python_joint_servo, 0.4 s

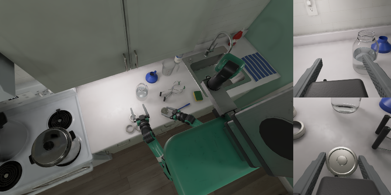R joints -31 -10 96 1 -34 -1, 344 5 52, 67 40 -62, 52 -86 0, 65. L joints 16 -19 129 24 -42 -25, 391 239 234, 95 -2 -31, -3 -100 -1, 80. Torso joints 557. Base. Camera 61 333 1181, 37 -18 -91, -36 -93 4
right.servo_j([-0.534, -0.181, 1.673, 0.011, -0.592, -0.015])
right.gripper.move(0.065)
left.servo_j([0.272, -0.328, 2.247, 0.427, -0.727, -0.432])
left.gripper.move(0.080)
torso.move(0.557)
base.move(0.000, 0.000, 0.000)

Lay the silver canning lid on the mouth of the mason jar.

right.servo_j([-0.531, -0.117, 1.849, 0.013, -0.683, -0.018])
right.gripper.move(0.063)
left.servo_j([0.272, -0.328, 2.247, 0.426, -0.726, -0.431])
